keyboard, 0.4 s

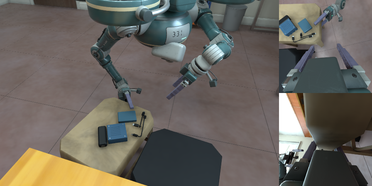R -35 666 683, 27 0 -96, 0 100 0, 50. L 144 521 663, -48 85 21, 40 0 92, 80. Camera 940, 0 63 78, 100 0 0

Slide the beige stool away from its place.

R> d24 w34 e1 x10
